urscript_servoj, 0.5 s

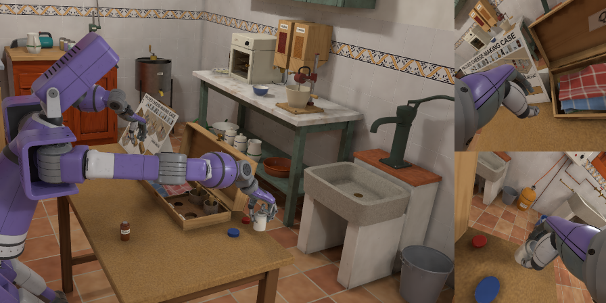R joints 118 28 -112 48 79 -44 45, 737 -266 79, 0 0 -100, 97 -22 0, 36, tips 15 20 124, 23 71 125, 6 72 125, -10 43 56. L joints 120 80 -90 112 59 -72 61, 515 392 172, 0 0 -100, -92 -40 0, 36, tips 15 -21 124, 21 -72 126, 4 -72 126, -12 -73 121. Torso joints 412. Base. Camera -147 -1449 877, 49 80 -35, 87 -49 8
servoj([2.0624, 0.4920, -1.9593, 0.8434, 1.3771, -0.7683, 0.7883]) # right
rq_move(159) # right
set_thumb([0.015, 0.020, 0.124]) # right
set_index([0.023, 0.071, 0.125]) # right
set_middle([0.006, 0.072, 0.125]) # right
set_ring([-0.010, 0.043, 0.056]) # right
servoj([2.0877, 1.3898, -1.5655, 1.9556, 1.0353, -1.2541, 1.0621]) # left
rq_move(159) # left
set_thumb([0.015, -0.021, 0.124]) # left
set_index([0.021, -0.072, 0.126]) # left
set_middle([0.004, -0.072, 0.126]) # left
set_ring([-0.012, -0.073, 0.121]) # left
set_torso([0.412])
set_base([0.000, 0.000, 0.0000])

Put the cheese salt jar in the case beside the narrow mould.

servoj([2.2176, 0.6782, -2.0305, 1.3409, 1.2228, -0.8236, 1.0018]) # right
rq_move(198) # right
set_thumb([0.018, 0.049, 0.116]) # right
set_index([0.022, 0.056, 0.121]) # right
set_middle([0.005, 0.057, 0.120]) # right
set_ring([-0.010, 0.042, 0.056]) # right
rq_move(160) # left
set_ring([-0.013, -0.072, 0.122]) # left
